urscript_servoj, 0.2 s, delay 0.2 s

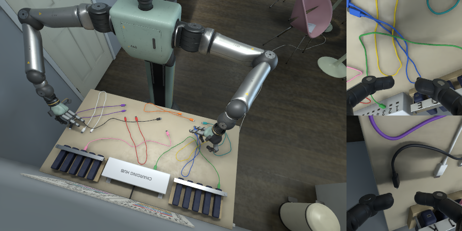R joints 93 76 -123 101 -32 4 20, 534 -388 40, 37 32 -87, -12 95 30, 25, tips 0 -23 129, 23 98 133, 0 21 130, -23 102 129. L joints 103 84 -109 111 -70 2 -13, 464 439 138, 20 -15 -97, 63 78 1, 25, tips 0 23 129, 23 -103 129, 0 -20 131, -23 -103 129. Torso joints 769. Base. Camera 768 305 966, -46 -8 -89, -26 96 5
servoj([1.6278, 1.3192, -2.1520, 1.7679, -0.5551, 0.0647, 0.3522]) # right
rq_move(204) # right
set_thumb([0.000, -0.023, 0.129]) # right
set_index([0.023, 0.098, 0.133]) # right
set_middle([0.000, 0.021, 0.130]) # right
set_ring([-0.023, 0.102, 0.129]) # right
servoj([1.8018, 1.4729, -1.8991, 1.9292, -1.2209, 0.0382, -0.2288]) # left
rq_move(204) # left
set_thumb([0.000, 0.023, 0.129]) # left
set_index([0.023, -0.103, 0.129]) # left
set_middle([0.000, -0.020, 0.131]) # left
set_ring([-0.023, -0.103, 0.129]) # left
set_torso([0.769])
set_base([0.000, 0.000, 0.0000])

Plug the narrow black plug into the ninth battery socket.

servoj([1.6444, 1.3114, -2.1462, 1.8381, -0.6029, -0.1011, 0.3841]) # right
set_index([0.023, 0.102, 0.129]) # right
set_ring([-0.023, 0.102, 0.130]) # right
set_thumb([0.000, 0.022, 0.129]) # left
set_ring([-0.023, -0.103, 0.128]) # left
set_base([0.000, 0.000, -0.0001])
